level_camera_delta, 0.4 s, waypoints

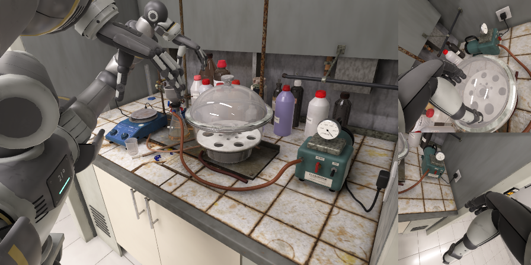R -91 118 394, 0 100 0, 100 0 10, 81, tips 13 -10 103, 18 89 104, 3 90 105, -11 90 102, -24 88 86. L -37 178 845, 0 100 0, -100 0 -10, 66, tips 13 0 104, 18 -78 105, 3 -79 105, -10 -79 102, -23 -80 90. Camera 574, -3 45 89, 100 6 0

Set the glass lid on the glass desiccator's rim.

done
